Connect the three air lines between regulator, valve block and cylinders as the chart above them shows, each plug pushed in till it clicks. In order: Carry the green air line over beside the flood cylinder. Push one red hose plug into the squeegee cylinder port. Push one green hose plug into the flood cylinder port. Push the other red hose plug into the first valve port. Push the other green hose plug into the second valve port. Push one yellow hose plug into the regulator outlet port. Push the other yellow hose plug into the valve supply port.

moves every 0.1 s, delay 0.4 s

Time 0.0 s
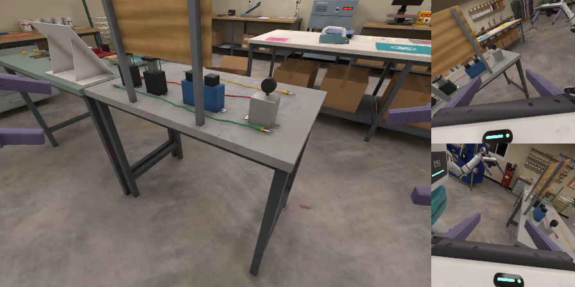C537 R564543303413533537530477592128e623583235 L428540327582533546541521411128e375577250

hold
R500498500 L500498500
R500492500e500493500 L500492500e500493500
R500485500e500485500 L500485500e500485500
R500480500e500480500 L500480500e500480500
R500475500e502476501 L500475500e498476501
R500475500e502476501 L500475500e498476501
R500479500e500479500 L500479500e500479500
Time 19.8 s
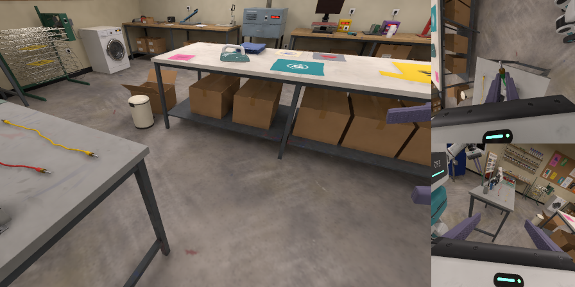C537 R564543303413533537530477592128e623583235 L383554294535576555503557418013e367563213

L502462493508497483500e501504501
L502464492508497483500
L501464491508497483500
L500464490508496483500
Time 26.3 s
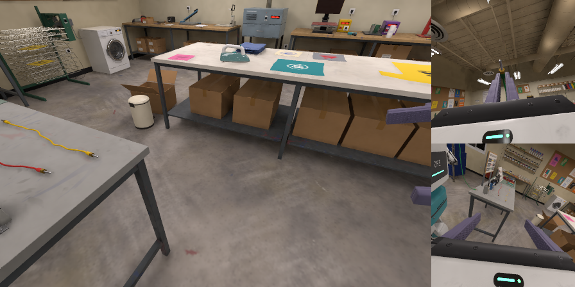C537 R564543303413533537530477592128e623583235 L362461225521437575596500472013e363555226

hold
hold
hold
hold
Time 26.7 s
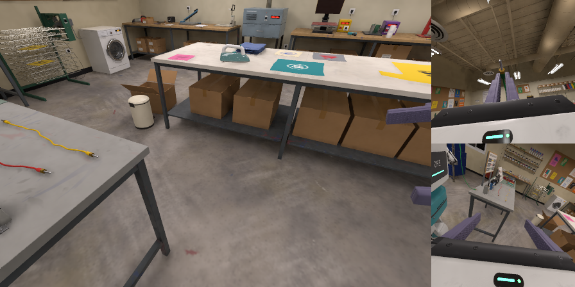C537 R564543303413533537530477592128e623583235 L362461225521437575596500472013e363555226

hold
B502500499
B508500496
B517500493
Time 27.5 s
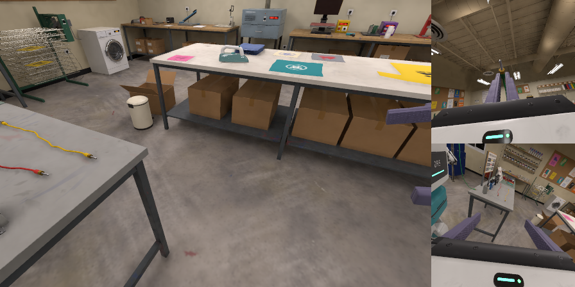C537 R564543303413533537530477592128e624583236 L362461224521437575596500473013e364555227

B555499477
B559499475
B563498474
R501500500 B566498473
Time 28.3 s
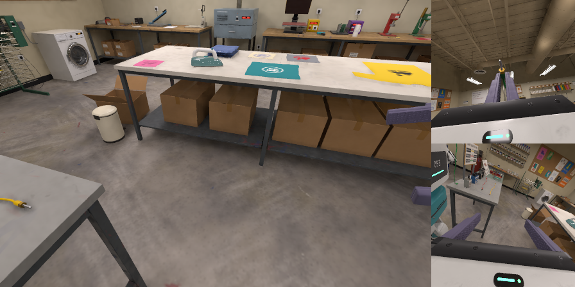C537 R564543303413533537530477592128e623583235 L362461224521437575596500472013e364555227

B563499474
B560499475
B555499477
B548499480
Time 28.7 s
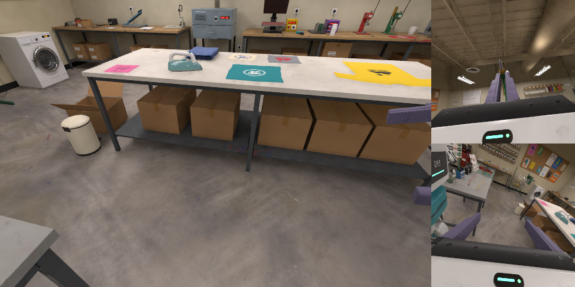C537 R564543303413533537530477592128e624583235 L362461225521437575596500472013e363554226

B541499483
L500500497 B534499486
R499500499 B526500489
B518500492
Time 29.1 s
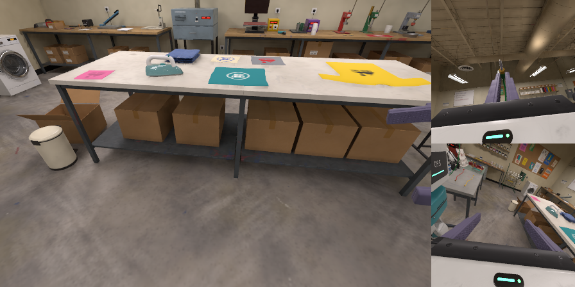C537 R564543303413533537530477593128e623583235 L362460225521437575596500472013e363554226

B509500496
R500499499
hold
hold
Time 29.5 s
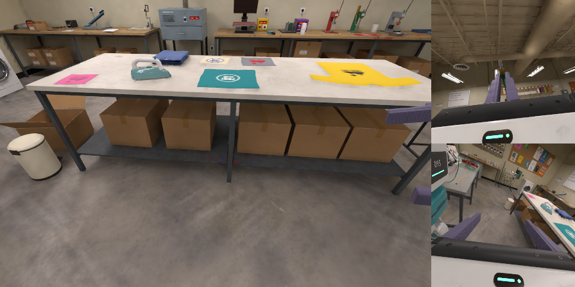C537 R564544303413533537530477593128e623583235 L362461225521437575596500472013e363554226

hold
hold
hold
hold
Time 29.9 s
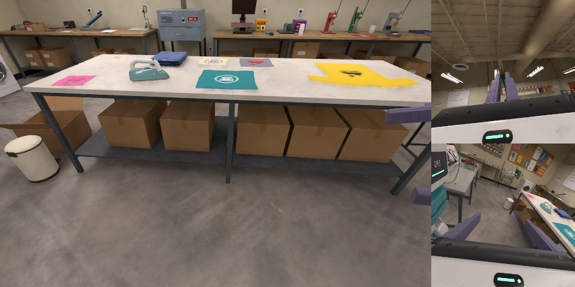C537 R564543303413533537530477592128e624583235 L362461224521437575596500472013e363554227

hold
hold
hold
hold
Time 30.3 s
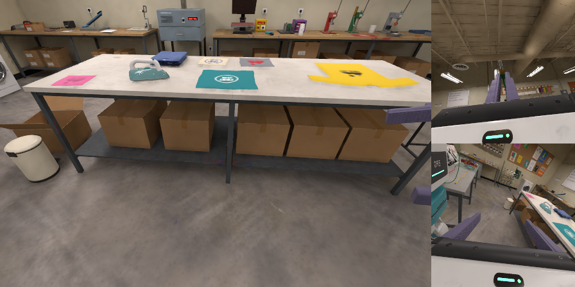C537 R564543303413533537530477592128e623583235 L362461224521437575596500472013e363554227

hold
hold
hold
hold
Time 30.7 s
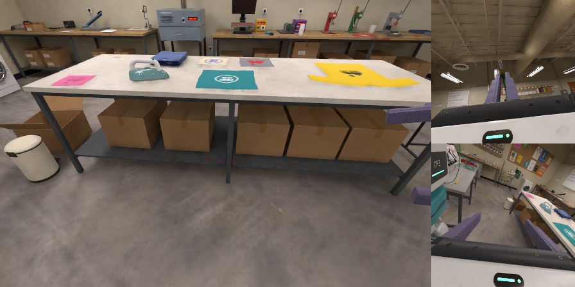C537 R564543303413533537530477592128e623583235 L362461224521437575596500472013e363554227

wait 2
B502500502
B505500505
B509500509
B513500512
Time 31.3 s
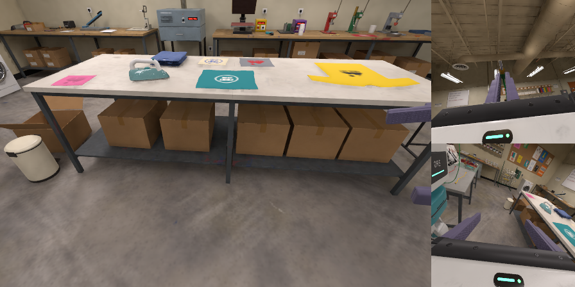C537 R564543303413533537530477592128e623583235 L362461224521437575596500472013e363554227

B517500515
B520500519
B524501523
L500500500 B527501526
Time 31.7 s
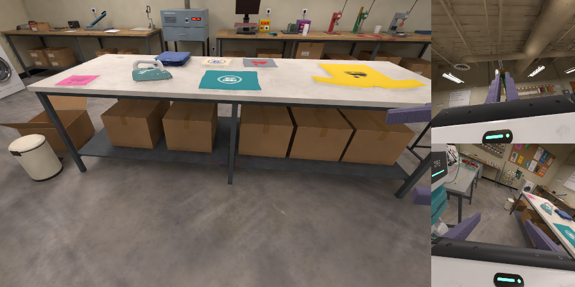C537 R564543303413533537530477592128e623583235 L362461224521437575596500472013e363554227

R499500501 B531501529
B534501533
B538501536
B541501538
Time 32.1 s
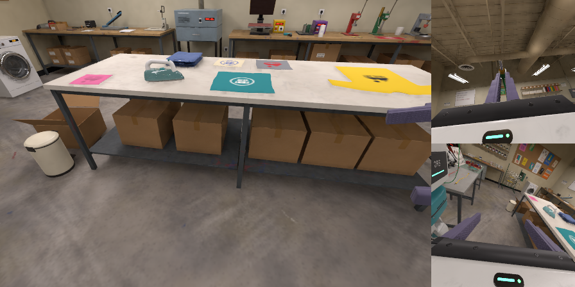C537 R564543303413533537530477592128e623583235 L362461224521437575596500473013e363554227

L500500500 B544502541
B547502545
L499500500 B550502548
B553502550
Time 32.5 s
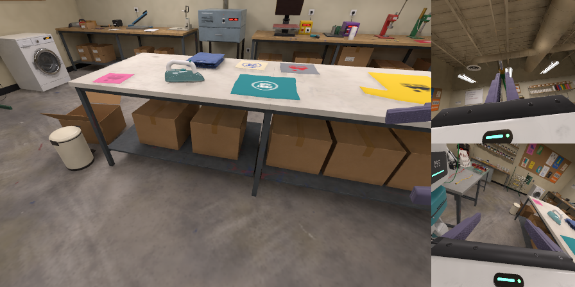C537 R563543303413533537530477592128e623583235 L362461224521437575596500473013e363554227

B555503552
B557503554
B560503557
B563503559
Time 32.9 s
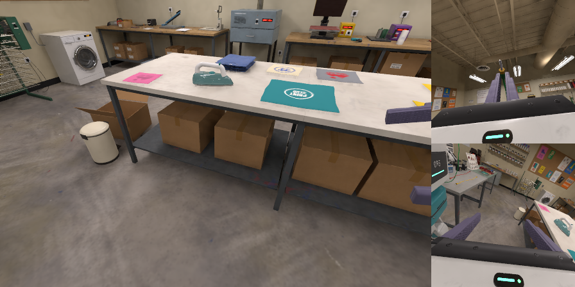C537 R563543303413533537530477592128e623583235 L362461224521437575596500473013e363554227

B564504561
R499500501 B566504562
B568504564
B569504566
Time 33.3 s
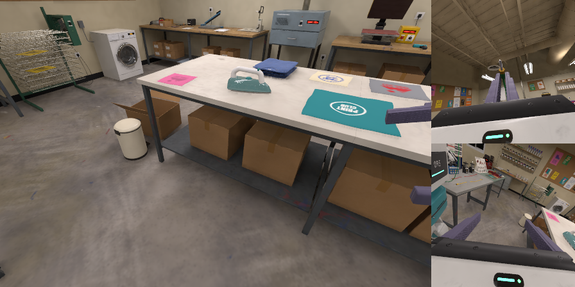C537 R563543303413533537530477592128e623583235 L362461224521437575596500473013e363554227

L500500500 B571504567
L499500499 B572505568
B573505569
B573505570
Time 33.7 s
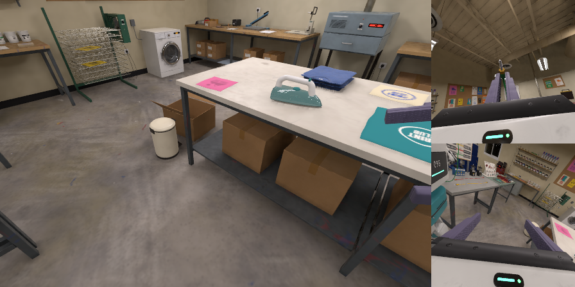C537 R563543303413533537530477593128e623583235 L362461224521437575596500473013e363554226

B574505570
B575505571
B575505571
B575505571
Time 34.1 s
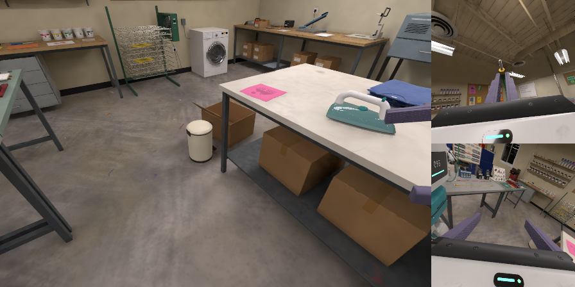C537 R563543303413533536530477593128e624583228 L362461224521437575596500473013e363554226

B575504571
B574504571
B574505570
B573505569
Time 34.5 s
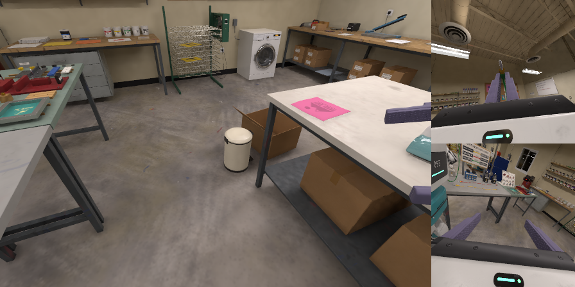C537 R563543303413533536530477593128e623583235 L362460224521437575596500473013e363554227

B572505569
B571504568
B570504566
B569504565
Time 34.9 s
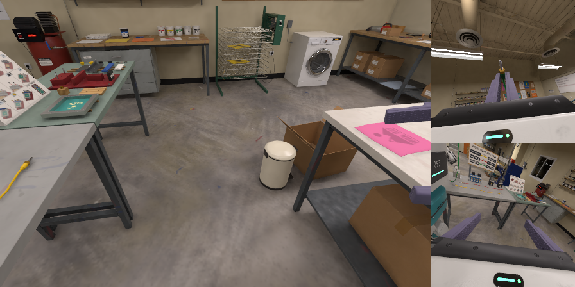C537 R563543303413533536530477593128e623583235 L362461224521437575596500473013e363554227

B567504564
B565504562
B564503560
B562503558
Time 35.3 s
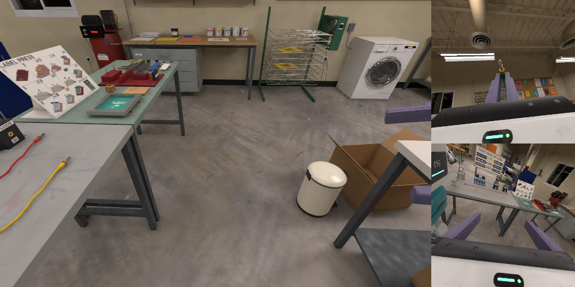C537 R563543303413533536530477593128e623583235 L362461224521437575596500473013e363554227

B559503556
B556503553
B554503551
B551502549
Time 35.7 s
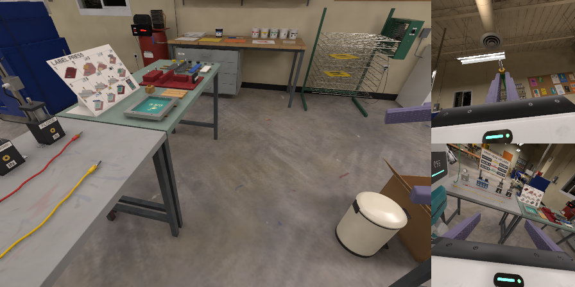C537 R563543303413533536530477593128e623583235 L362461224521437575596500473013e363554226

B549502546
B546502543
B543502540
B539501538
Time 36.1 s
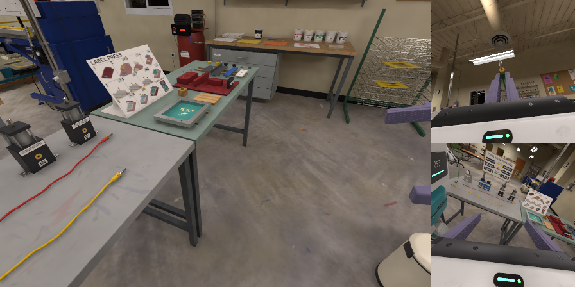C537 R563543303413533536530477593128e623583235 L362461224521437575596500473013e363554226

R501500499 L500500500 B536501535
B533501531
B529501527
B526500524
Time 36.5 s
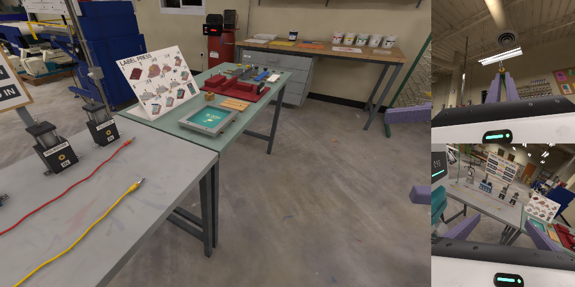C537 R563543303413533536530477593128e624583235 L362461224521437575596500473013e363554226

B522500521
B519500518
L500500500 B515500515
B511500511
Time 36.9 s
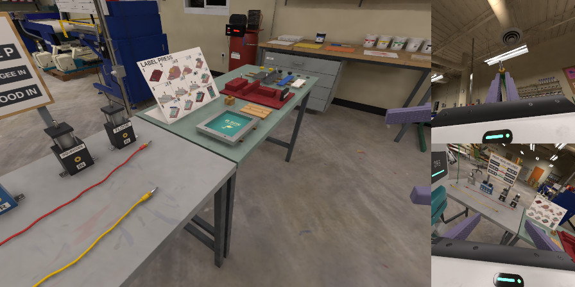C537 R563543303413533537530477593128e624583235 L362461224521437575596500472013e363554226

B507500507
L500499499
hold
hold
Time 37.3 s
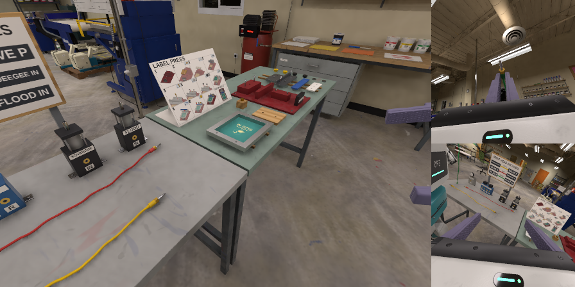C537 R563543303413533537530477593128e624583235 L362461224521437575596500472013e363554226

hold
R500500500
hold
hold
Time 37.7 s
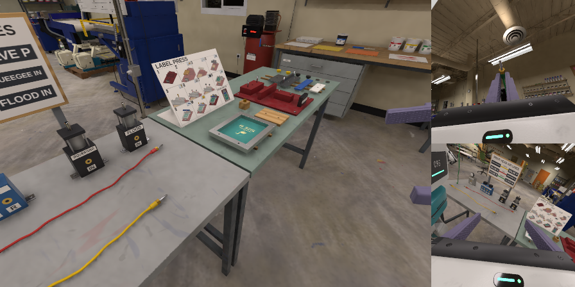C537 R563543303413533537530477592128e623583235 L362461224521437575596500472013e363554227

hold
hold
hold
L507507511498501501500e502510503
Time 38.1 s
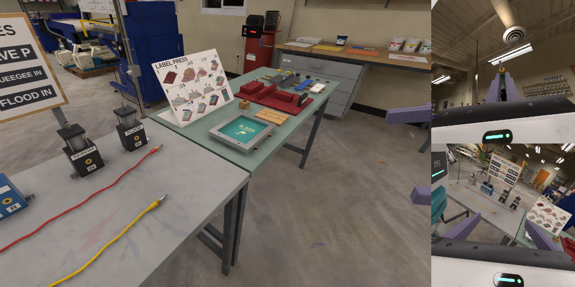C537 R563543303413533537530477592128e623583235 L362461224521437575596500472013e363554227

L514514523497502502500e505523504
L520520533496503503500
L523524540494504504500
L525526542493504504500
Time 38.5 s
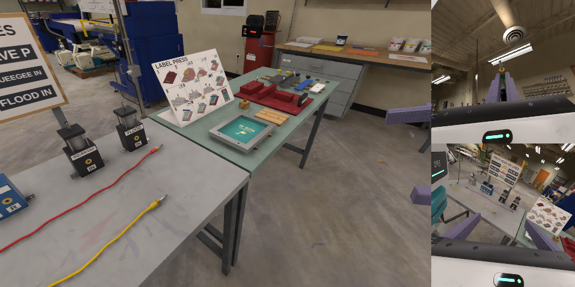C537 R563543303413533537530477592128e623583235 L363462226522438575596500472013e364556227

L526527543493504504500
L526527543493504504500
L526527542493504505500
L525527542494504505500
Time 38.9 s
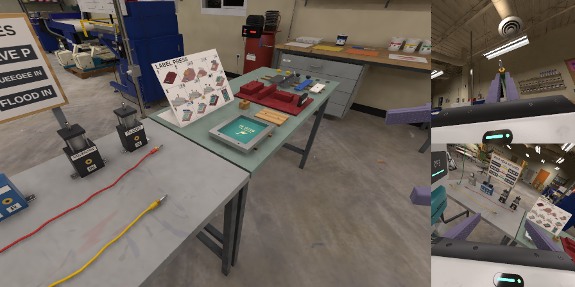C537 R563544303413533537530477592128e623583235 L373472243528445579595502467013e368571228

L525527542494504504500
L525526542493503504500
L525526542493503505500
L525527542493503505500
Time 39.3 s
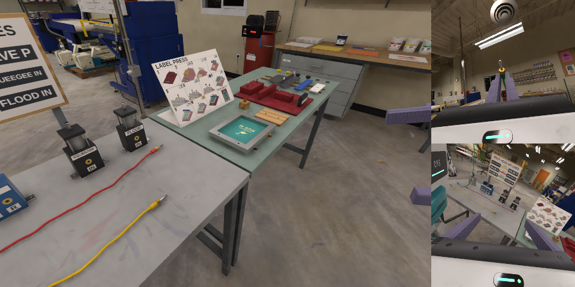C537 R563543303413533537530477592128e623583235 L384483261536455582592505462013e375583230

L525527542494503505500
L525527542494503505500
L524527542493503504500
L524527542493502504500
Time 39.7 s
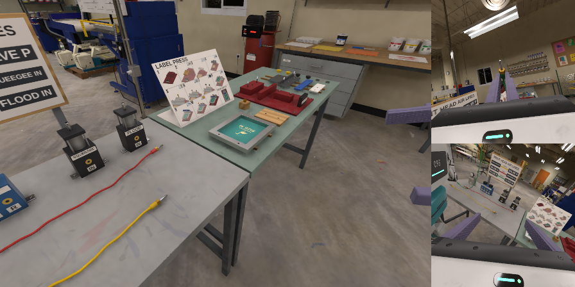C537 R563543303413533537530477592128e623583235 L395495280543466583590506456013e381591231

L524527542494502505500
L524527542494502505500e499500495
L524527542493502505500
L524528541493502506500
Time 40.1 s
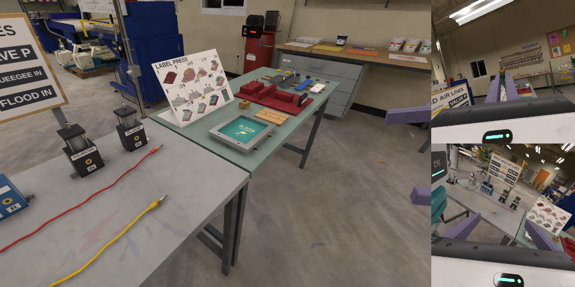C537 R563543303413533537530477592128e623583235 L407507299549476584587508451013e385596231

L523529541493502506500
L523530541492502507500
L523532540491503508500
L523534538489503509500
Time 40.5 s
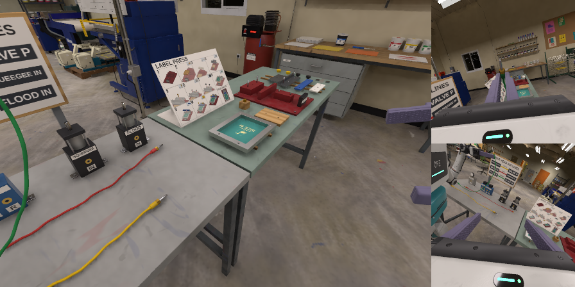C537 R563543303413533537530477592128e624583235 L418518317554489583584510447013e384594230

L522535536488503510500
L521536533487503512500
L519536530487503512500
L513530523489501511500
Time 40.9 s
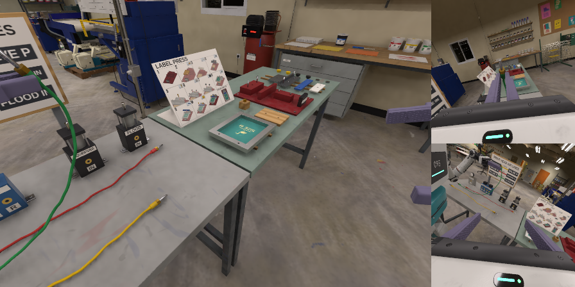C537 R563543303413533537530477592128e624583235 L429532334559506581580512441013e377586234

L508522516491501509500
L507519513492501507500e493464513
L505519513493500507500e500482518
L504519512492500508500e505497524
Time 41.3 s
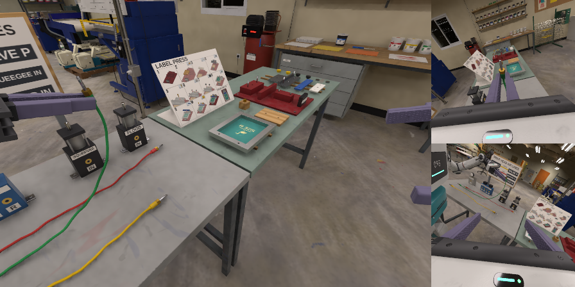C537 R563543303413533537530477592128e624583235 L438547347559531574575513435013e367566240

L505519511492500508500
L507521512491500509500
L508526513488500510500
L509529513487500512500
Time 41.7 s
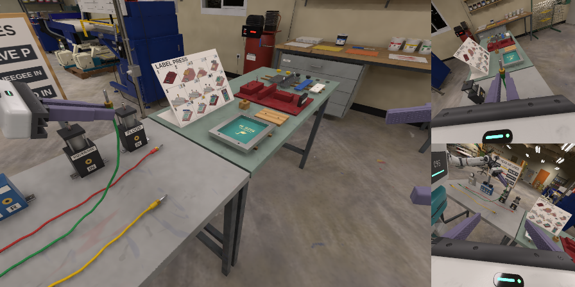C537 R563543303413533537530477592128e623583235 L441556352556546569572513432013e367557248

L510529512487499513500
L509528511486499512500
L508528511486499512500
L508528510486498512500
